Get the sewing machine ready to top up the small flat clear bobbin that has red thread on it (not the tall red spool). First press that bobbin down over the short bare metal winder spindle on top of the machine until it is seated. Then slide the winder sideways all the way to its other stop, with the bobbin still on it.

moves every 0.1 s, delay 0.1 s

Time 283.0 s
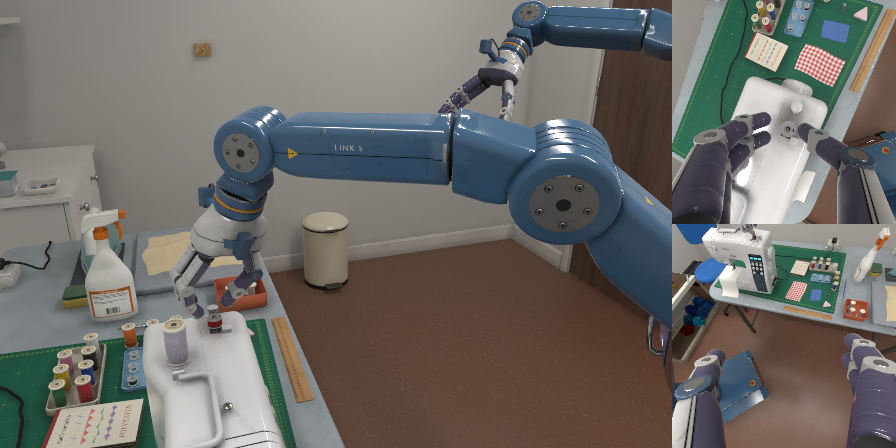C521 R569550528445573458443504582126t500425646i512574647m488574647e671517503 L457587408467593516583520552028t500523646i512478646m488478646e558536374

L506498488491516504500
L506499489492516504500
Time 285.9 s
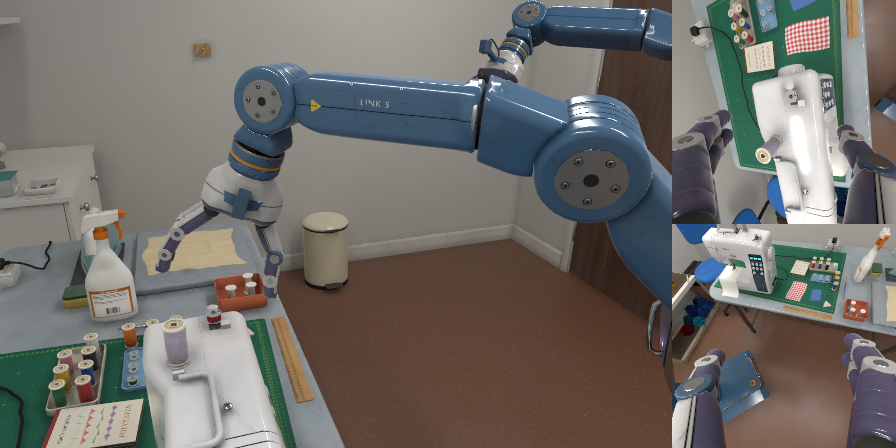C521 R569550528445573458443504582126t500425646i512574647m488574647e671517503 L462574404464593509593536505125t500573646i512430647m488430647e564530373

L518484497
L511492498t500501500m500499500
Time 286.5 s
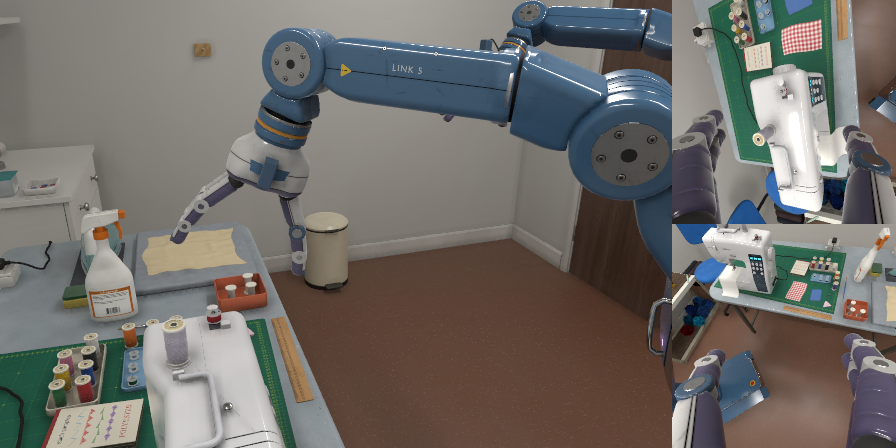C521 R569550528445573458443504582126t500425646i512574647m488574647e671517503 L469566404464593508593536505126t500575646i512426647m488426647e570525371

hold
hold
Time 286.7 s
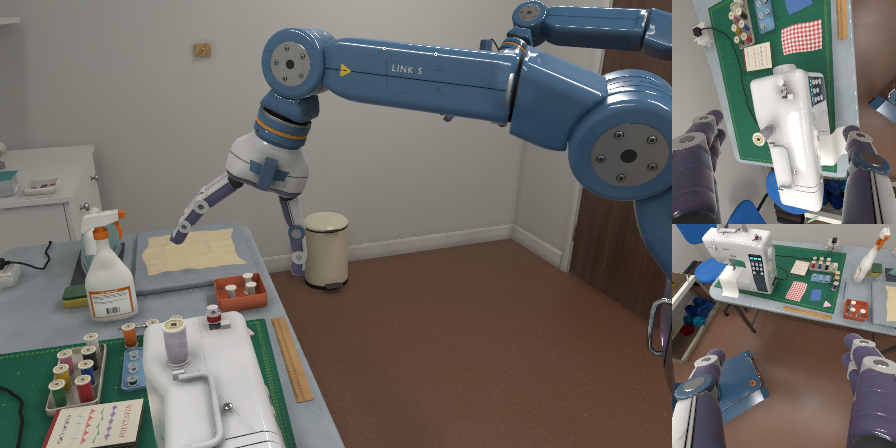C521 R569550528445573458443504582126t500425646i512574647m488574647e671517503 L469566404464593508593535505126t500575646i512426647m488426647e570525371

hold
hold
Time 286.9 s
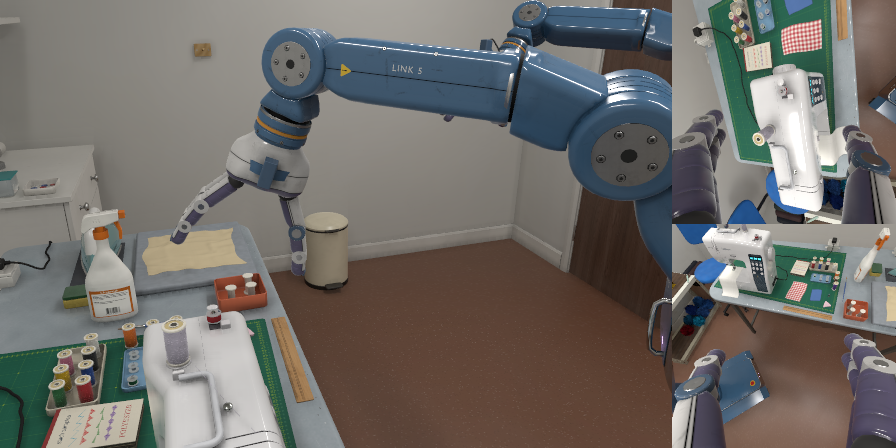C521 R569550528445573458443504582126t500425646i512574647m488574647e671517503 L469566404464593508593535505126t500575646i512426647m488426647e570525371

hold
hold
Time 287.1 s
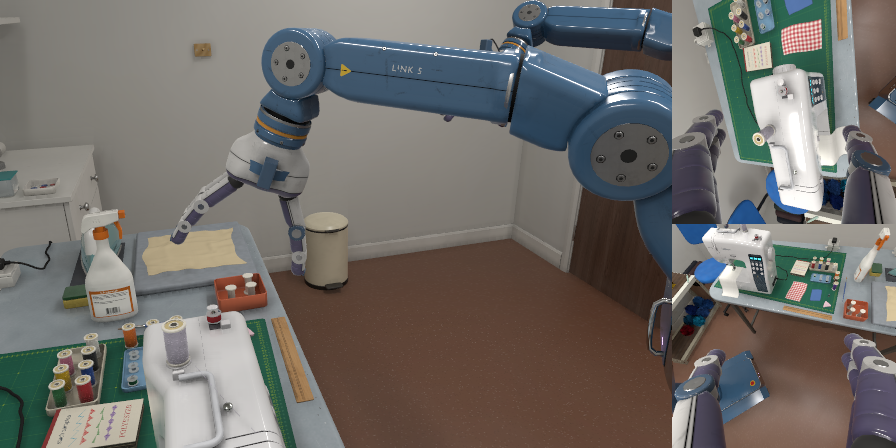C521 R569550528445573458443504582126t500425646i512574647m488574647e671517503 L469566404464593508593535505126t500575646i512426647m488426647e570525371

done
